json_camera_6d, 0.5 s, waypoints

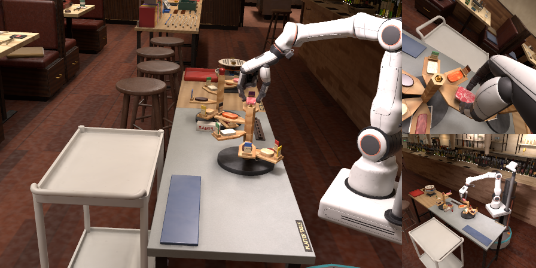R 203 -145 1768, -5 92 39, -99 -10 9, 20, tips 21 39 177, 21 96 177, 9 63 92, -15 60 82, -31 59 74. Base. Camera 789, 5 -92 -39
{"arm": {"position": [0.203, -0.145, 1.768], "rotation": [-0.123, 0.378, -0.918, -0.991, -0.096, 0.093], "gripper": 0.020, "thumb": [0.021, 0.039, 0.177], "index": [0.021, 0.096, 0.177], "middle": [0.009, 0.063, 0.092], "ring": [-0.015, 0.060, 0.082], "little": [-0.031, 0.059, 0.074]}, "base": [0.000, 0.000, 0.000]}

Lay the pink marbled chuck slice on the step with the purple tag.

{"arm": {"position": [0.203, -0.135, 1.771], "rotation": [-0.121, 0.355, -0.927, -0.991, -0.097, 0.092], "gripper": 0.005, "thumb": [0.020, 0.045, 0.175], "index": [0.022, 0.091, 0.176], "middle": [0.009, 0.063, 0.092], "ring": [-0.014, 0.060, 0.082], "little": [-0.030, 0.058, 0.075]}, "base": [0.000, 0.000, 0.000]}
